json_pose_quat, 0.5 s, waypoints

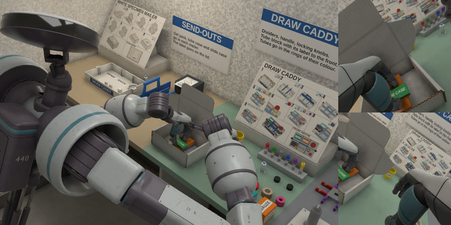R 632 -249 996, 7 2 -100, 99 14 7, 64, tips 21 16 153, 30 100 155, 5 100 155. L 659 -13 915, 4 0 -100, -100 3 -4, 34, tips 22 -29 153, 30 -82 155, 5 -84 154. Base. Camera -387 -864 1963, 62 55 -56, 70 -72 7
{"right": {"position": [0.632, -0.249, 0.996], "rotation": [0.022, 0.654, 0.756, 0.030], "gripper": 0.064, "thumb": [0.021, 0.016, 0.153], "index": [0.030, 0.100, 0.155], "middle": [0.005, 0.100, 0.155]}, "left": {"position": [0.659, -0.013, 0.915], "rotation": [0.012, -0.695, 0.718, -0.014], "gripper": 0.034, "thumb": [0.022, -0.029, 0.153], "index": [0.030, -0.082, 0.155], "middle": [0.005, -0.084, 0.154]}, "base": [0.000, 0.000, 0.000]}

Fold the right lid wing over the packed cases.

{"right": {"position": [0.631, -0.249, 0.996], "rotation": [0.022, 0.654, 0.756, 0.032], "thumb": [0.021, 0.015, 0.153], "middle": [0.005, 0.100, 0.154]}, "left": {"rotation": [0.012, -0.695, 0.719, -0.010], "gripper": 0.043, "thumb": [0.022, -0.026, 0.153], "index": [0.030, -0.090, 0.155], "middle": [0.005, -0.089, 0.154]}, "base": [-0.001, 0.000, 0.000]}
